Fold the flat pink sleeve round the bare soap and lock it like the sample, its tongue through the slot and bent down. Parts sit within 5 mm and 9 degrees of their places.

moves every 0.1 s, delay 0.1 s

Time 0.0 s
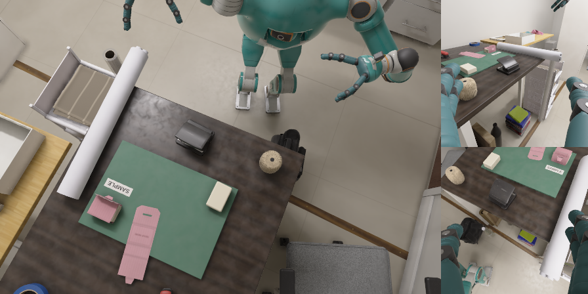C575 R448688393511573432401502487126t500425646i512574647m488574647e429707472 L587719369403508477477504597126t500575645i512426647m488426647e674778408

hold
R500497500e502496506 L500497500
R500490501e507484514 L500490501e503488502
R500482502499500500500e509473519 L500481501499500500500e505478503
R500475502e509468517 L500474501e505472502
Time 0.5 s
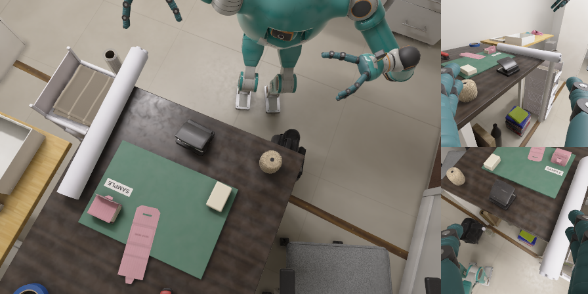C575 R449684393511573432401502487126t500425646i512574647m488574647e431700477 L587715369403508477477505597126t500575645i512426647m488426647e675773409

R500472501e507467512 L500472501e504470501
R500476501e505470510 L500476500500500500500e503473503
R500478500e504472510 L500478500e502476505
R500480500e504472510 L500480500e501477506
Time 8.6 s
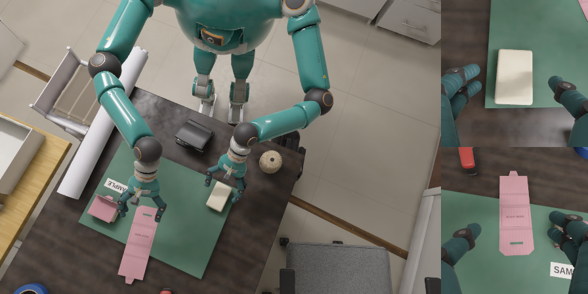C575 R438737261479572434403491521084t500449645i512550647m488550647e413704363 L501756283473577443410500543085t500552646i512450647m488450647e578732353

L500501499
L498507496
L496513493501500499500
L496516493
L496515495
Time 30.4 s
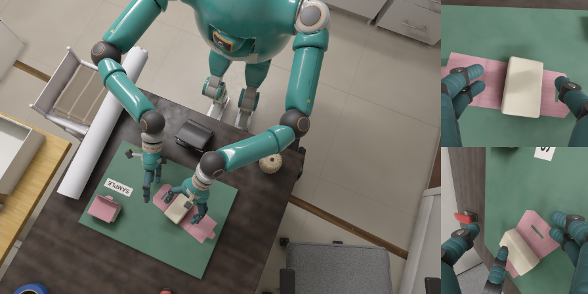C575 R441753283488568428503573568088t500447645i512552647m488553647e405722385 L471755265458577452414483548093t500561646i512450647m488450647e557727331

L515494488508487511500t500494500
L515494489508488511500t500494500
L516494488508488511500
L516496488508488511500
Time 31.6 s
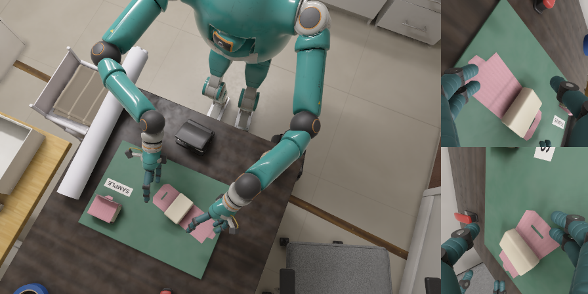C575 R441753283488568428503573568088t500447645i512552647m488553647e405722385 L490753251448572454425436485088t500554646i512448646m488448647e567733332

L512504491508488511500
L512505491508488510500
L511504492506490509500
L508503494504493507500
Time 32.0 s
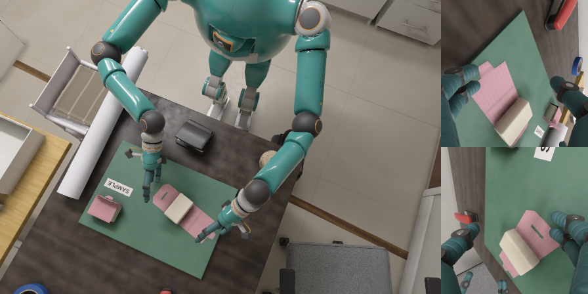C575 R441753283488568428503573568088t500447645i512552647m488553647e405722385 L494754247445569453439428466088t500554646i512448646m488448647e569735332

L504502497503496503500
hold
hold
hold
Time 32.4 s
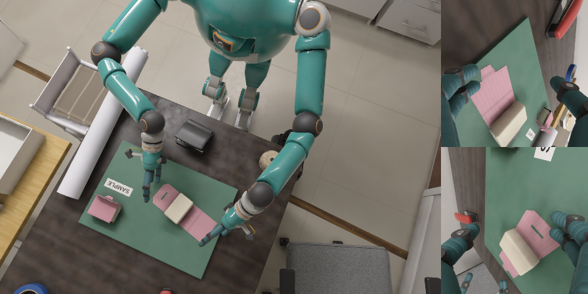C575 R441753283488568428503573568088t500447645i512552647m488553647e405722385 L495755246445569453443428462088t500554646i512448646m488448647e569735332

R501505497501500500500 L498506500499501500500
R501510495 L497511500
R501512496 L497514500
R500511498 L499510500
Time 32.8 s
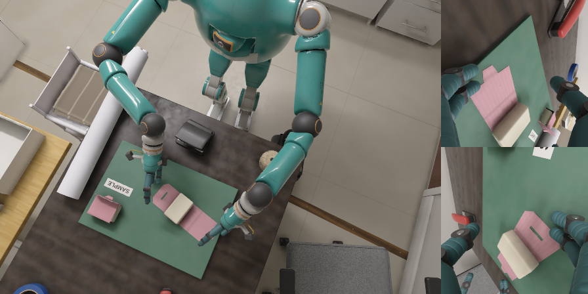C575 R441756282488569428503572569088t500447645i512552647m488553647e407724384 L495758246444568453442427463088t500554646i512448646m488448647e568737333

L499506500
R500502500
L499503500m500497500
hold
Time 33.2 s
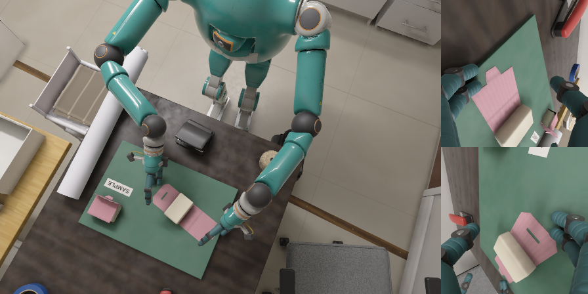C575 R441758282488569428503573569088t500447645i512552647m488552647e407725385 L495759247444568453442427463087t500554646i512448646m488450647e568737333

Lm500496500
R499502499
R499504499 Lm500495500
R500505500 Lm500494500
Rm500501500
Lm500494500
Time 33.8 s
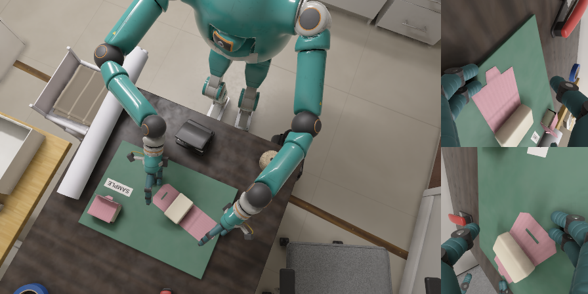C575 R441759282488569428503572569087t500447645i512552647m488550646e407725385 L495759247444568453442427463087t500554646i512448646m488450647e568737333

Lm500493500
R500503498m500503500
R502502496 Lm500492500
R505502495i500501500m500504500
R506502494 L496503502
R506502495 L493503505m500492499
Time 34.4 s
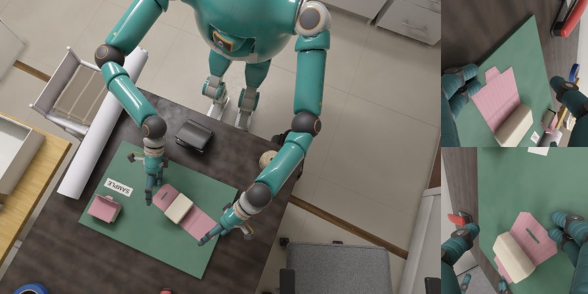C575 R442758281488569428503572569087t500447645i512552647m488551646e408725383 L495759247444568453442427463088t500554646i512448646m488449647e568737333

R505502496m500504500 L492503506500500501500m500492499
R504502497m500504501 L494504504m500492499e497507503
Rm500504501
R504503498 L496504503
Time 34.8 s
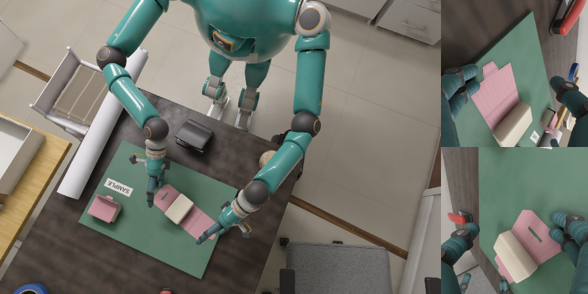C575 R443758280487569429502572569088t500447645i512552647m488553646e409725383 L493759248445568452442427464088t500554646i512448646m488448647e568738334

hold
hold
R504499498 L495499503
R505493497 L495494504
R507488496499500498500 L494489505
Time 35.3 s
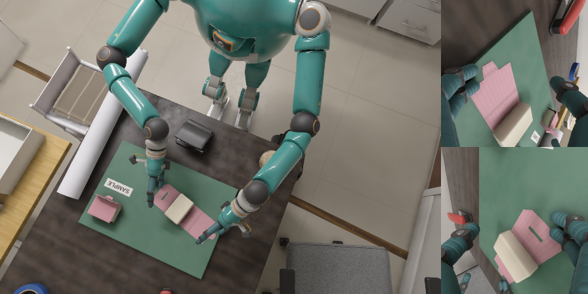C575 R443758279487569429502572570089t500447645i512552647m488555647e409724382 L493758248445568452442427464090t500554646i512448646m488445646e568738333

R508484496m500498500 L494486505
R510482495m500494500 L492483506m500504501
R513483493m500491501 L489483508m500507501
R516484491m500490501 L486485510m500509502
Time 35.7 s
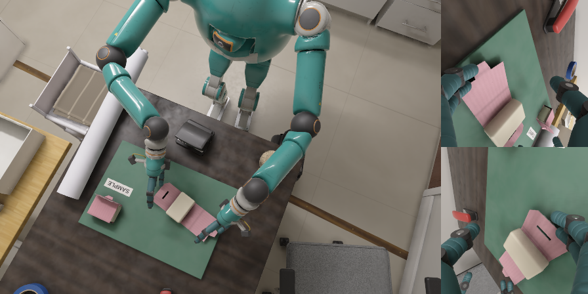C575 R444751278487569429501572570092t500447645i512552647m488561646e411720380 L492752249445568452441427464093t500554646i512448646m488438645e567735332

R518487490m500488501 L484488511m500511502
R513490489m500491501 L487489508
R510489492m500493500 L492489506m500503500
R501491500 L503493500
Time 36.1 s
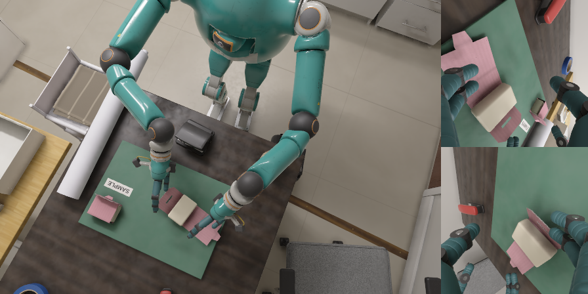C575 R451746274488569429503572569087t500447645i512552647m488551647e417718376 L486747253444568453442427463088t500554646i512448646m488448647e565734332

R492493506m500497500 L515499491
R495493503500501500500m500501500 L520510487
R505494495500503499500m500504500 L518521488
R510499490500508498500m500505500 L513526491
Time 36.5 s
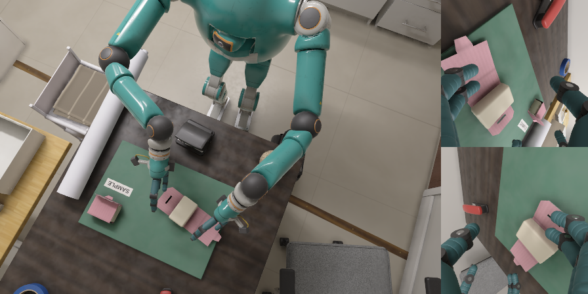C575 R450742275488569428504573569086t500447645i512552647m488548647e416716376 L492748250444568453443427463089t500554646i512448646m488448647e568735332

R510506488499512498500 L506523494
R509510489499514498500 L501515498
R508511490499514497500
R507508492499511498500
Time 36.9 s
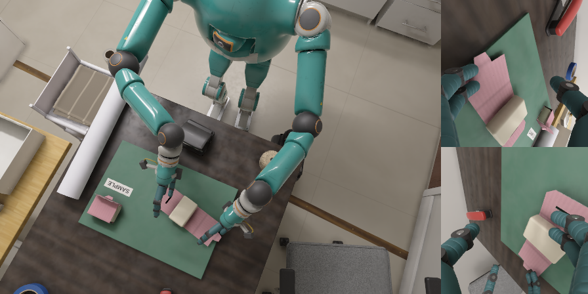C575 R454744270478569431518573566088t500447645i512552647m488552647e427717371 L494756247444568453443427463089t500554646i512448646m488448647e569737333

R505506494500508499500
R503503497500505499500 L500500500
hold
hold
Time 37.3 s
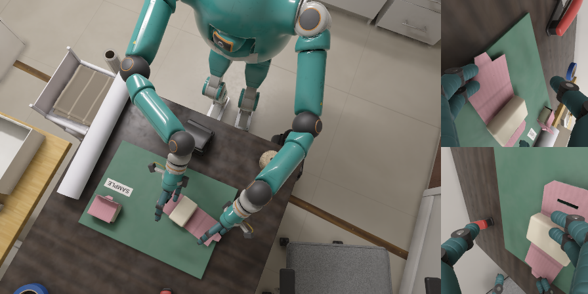C575 R455746268472569433527573563088t500447645i512552647m488552647e432717369 L494756247444568453443427463089t500554646i512448646m488448647e569737333

R497500502500495501500
R495500505500491502500
R493500508501488502500
R492500510501485503500
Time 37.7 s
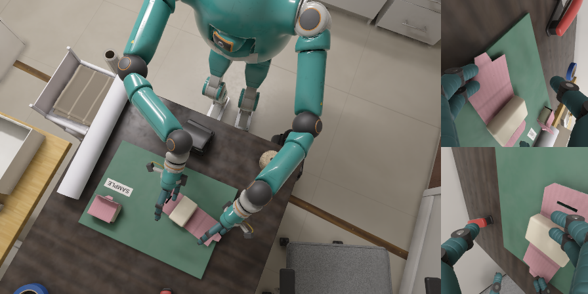C575 R454746269476568431520573565088t500447645i512552647m488552647e426718371 L494756247444568453443427463089t500554646i512448646m488448647e569737333

R492500510501484503500
R491502510501485502500
R488506512500491501500e476501514
R484513513 L501501499
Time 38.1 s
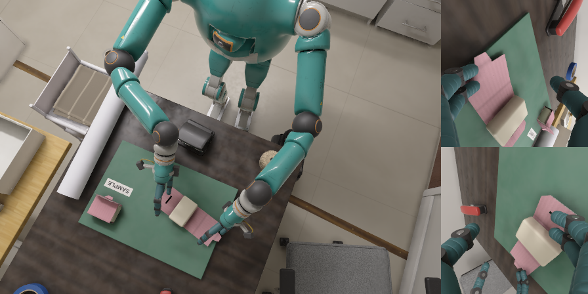C575 R451747274489569428502572569088t500447645i512552647m488552647e415719377 L494756247444568453443427463089t500554646i512448646m488448647e569737333

R487516510500499500500 L505503497
R492516505 L510505494
R499513500 L511506493
R504510498 L508505495
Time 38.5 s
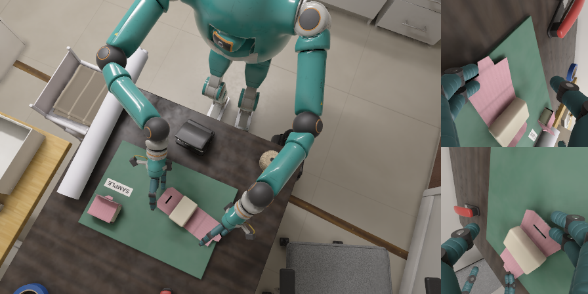C575 R446753277490568428501573569088t500447645i512552647m488552647e411722381 L497757246444568453443427463088t500554646i512448646m488448647e570737333

R507505496 L502503500
R507502495 L496501503e497505502
R506500495 L494500504
R506499496 L494500504
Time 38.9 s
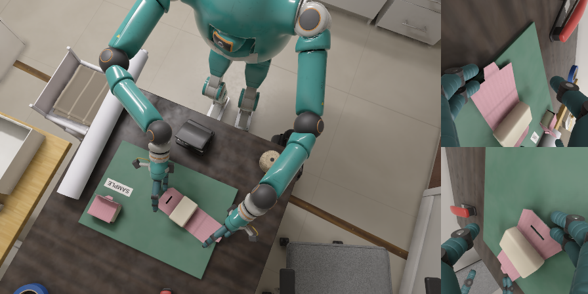C575 R448755276489569428501572569089t500447645i512552647m488554646e413722379 L498758245444568452443427463089t500554646i512448646m488447647e570738333

R508493496m500497500 L493493505
R510488496m500495501 L492486506m500503500
R512485495m500494501 L490482507
R514486493m500493501 L488483508m500505501
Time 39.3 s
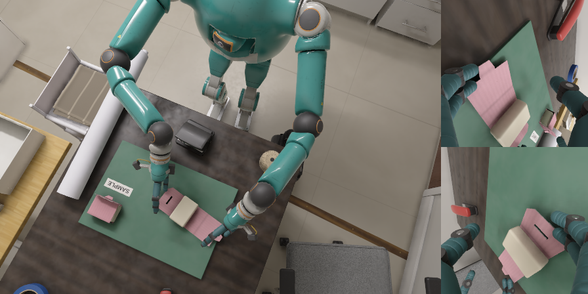C575 R449751275489569429500572570090t500447645i512552647m488556646e415720377 L497754246445568452441427464090t500554646i512448646m488445646e570736333

R515488492m500493501 L486486509m500505501
R516490491 L484488509
R514493490 L483491509m500504501
R510495491m500499501 L484493508
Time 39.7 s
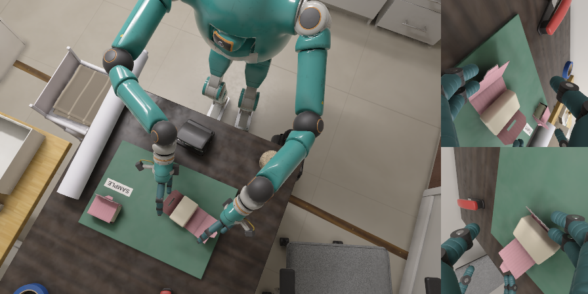C575 R454745272490569429500572570086t500447645i512552647m488549646e420716374 L493747250445568452441427464088t500554646i512448646m488449646e568733332

R500495497m500501501 L495496502
R491495504m500502501 L507500494
R495492502499502500500m500502501 L515504490m500499500
R504492496500503499500m500502500 L516509490m500499500
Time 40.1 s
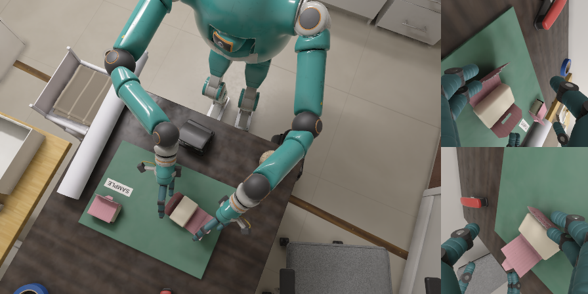C575 R453743272490569428501572569087t500447645i512552647m488550647e419716374 L493746249444568453442427463087t500554646i512448646m488450647e569733331

R511498491500507498500m500502499 L515516491m500498500
R510506489499512498500 L512521492
R509511489499514498500 L507520495m500498500
R508510489499514497500 L503517497
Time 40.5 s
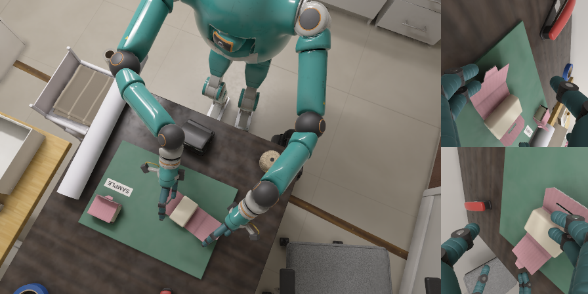C575 R457743268483568429512573568088t500447645i512552647m488552647e428715370 L499752246444568453443427463088t500554646i512448646m488449647e571735332

R507508491499512498500 L500510499
R506506494500509498500
R503504497 L500501500
hold
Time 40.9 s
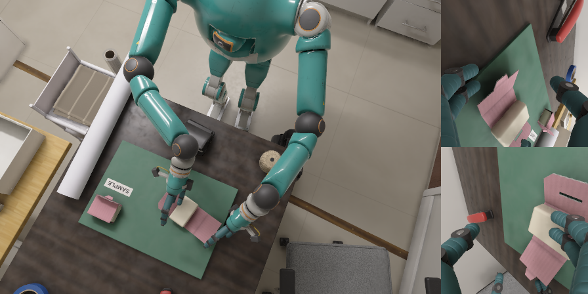C575 R460746264474569432525573564088t500447645i512552647m488552646e437715367 L499756245444568453443427463088t500554646i512448646m488448647e571736333

hold
hold
R501506498 L498505500
R502511496 L495509500
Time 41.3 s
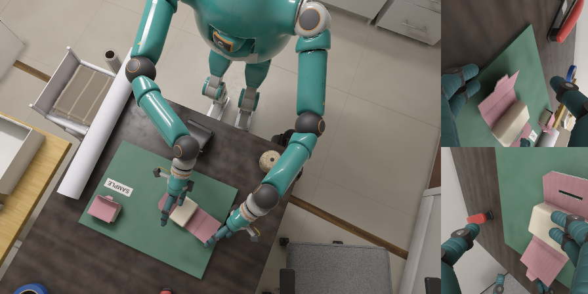C575 R460747264474569432525573564088t500447645i512552647m488552646e437716367 L499757245444568452443427463088t500554646i512448646m488448647e571737333

R502513497 L489508504
R501510499 L484501508e491505503
L482493509
L483485508
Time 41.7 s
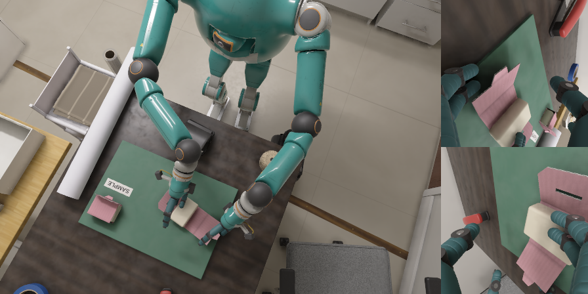C575 R460751263474569432525573564087t500447645i512552647m488550646e438717367 L493757248444568453443427463088t500554646i512448646m488448647e567738334

Rm500503500 L484479507
Rm500504500 L483476507
Rm500505500 L481477509500499500500
Rm500506500 L479479511500498500500
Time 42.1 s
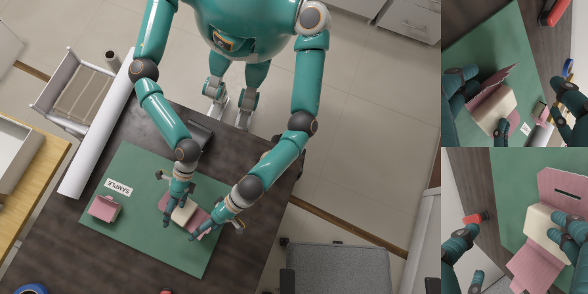C575 R460751263474569432525572564087t500447645i512552647m488549646e438717367 L486748251444568452443427463089t500554646i512448646m488447647e564734332

L478484514500496500500
Rm500507500 L477488514500494500500m500501499
L480495513500494500500
R499501500m500508500 L483498511500494500500
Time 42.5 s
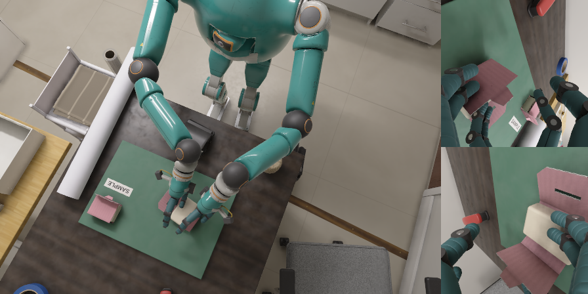C575 R460751263474569432525572564087t500447645i512552647m488550646e438717367 L477743257448568448446427459088t500554646i512448646m488448646e558733332

R498494501 L490500506500496500500
R494487503m500508500 L495500503500497500500
R484486513500496501500m500504500 L499501501
R473490523500492502500m500498500 L499501501m500500501
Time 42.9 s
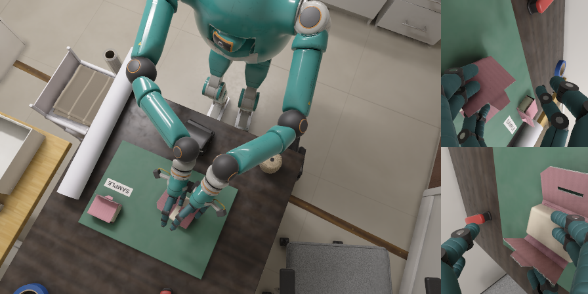C575 R458747266475569432523573565090t500447645i512552647m488557647e433716368 L474743259451568445448427456088t500554646i512448646m488448646e556733333

R466497530500491502500m500496500 L498501501
R467502529500491502500m500496500
R479514520501490502500m500497500 L499501501500499500500
R492524508501490502500 L499501501500498500500
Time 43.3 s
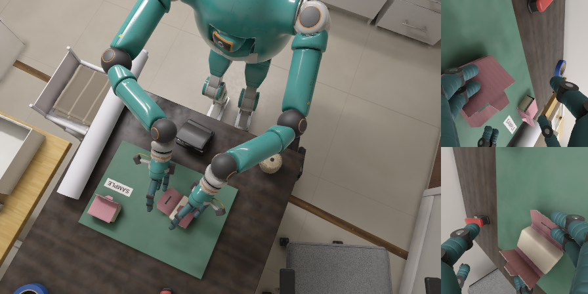C575 R445748277483568429511573567088t500447645i512552647m488553647e413719379 L473743259451568445448427456088t500554646i512448646m488448647e556733333

R503526499501490502500
R507520494500491502500 L499501500m500499500
R511511489500495501500 L498501501
R513503486
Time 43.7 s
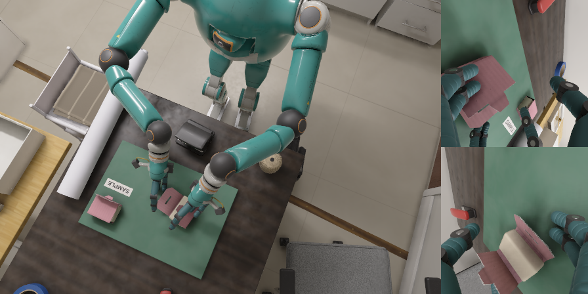C575 R448757275489569428501573569088t500447645i512552647m488553647e413723379 L473743259452568445448427455088t500554646i512448646m488448647e555733333

R510495487 L499500501
R504492490 L498501502
R502491493 L493506505500497500500
R503491496 L490511507500494500500m500498499
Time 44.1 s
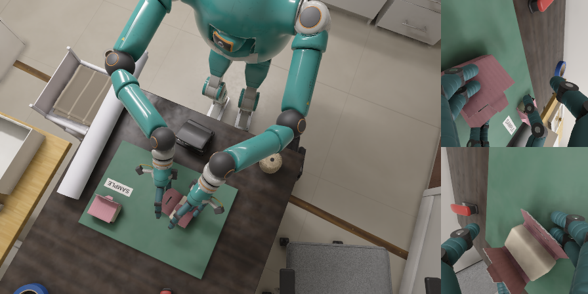C575 R451754270489569428501572569088t500447645i512552647m488553647e418721376 L472744260453568444449427454088t500554646i512448646m488448647e554734333

L491514505500494500500
L494514503500495500500e499503501
R500500500 L497514502e502502500
L499511500
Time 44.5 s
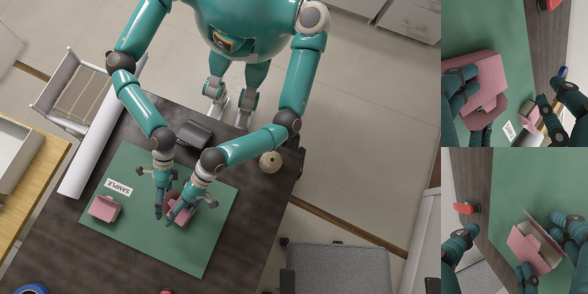C575 R451753270489569428501572569088t500447645i512552647m488553647e419721375 L469750262457568441452427451088t500554646i512448646m488448646e553736334

L500507499m500498500
hold
Li500497500
Lm500495500
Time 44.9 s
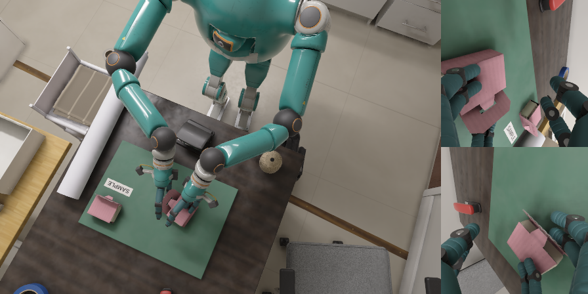C575 R451753270489568428501573569088t500447645i512552647m488552647e419720375 L469751262457568441452427451086t500554646i512451646m488451646e553736334

Li500495500m500494501
hold
Li500494500m500493500
R500499498 L501505499i500494500
R500494496 L502505498m500492500
R501490494 L503505497i500493500m500492500
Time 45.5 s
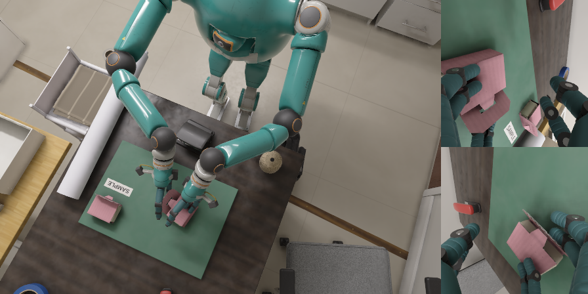C575 R451752270489569428501573569088t500447645i512552647m488553647e419720375 L469751262457568441452427451086t500554646i512450647m488450647e553736334

R504490494 Lm500491500
R507493494 L503505498i500493500m500491499
R507495495 L503505498
R506496495 L503505498i500493499m500491499
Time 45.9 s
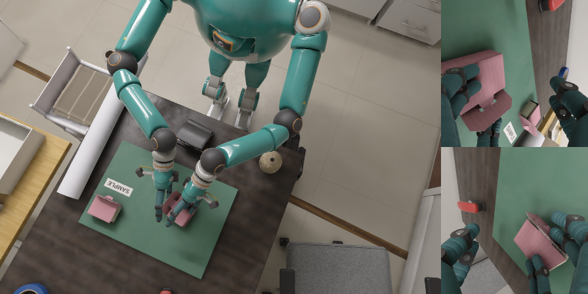C575 R453749268489569428501572569089t500447645i512552647m488553647e422718373 L469750262457568441453427451087t500554646i512449647m488449647e553736334

R506497496 L503506498i500492499m500491499
R505498497m500497500 L503506498m500490499
R503499498 L502506499
Rm500496500
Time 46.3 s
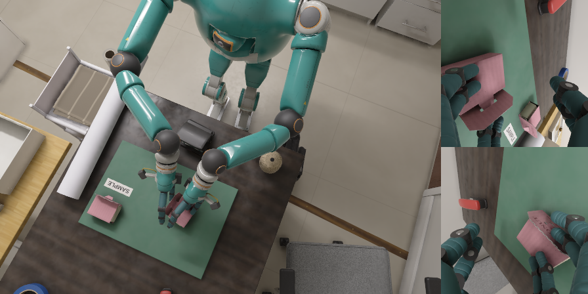C575 R455747266489569428501573569089t500447645i512552647m488554646e424717372 L470750261457568441452427451088t500554646i512448647m488449647e554736334

Lm500490498
Li500492499
R501499499m500496500 L500503500m500489498
R502499498m500496501 L501493500
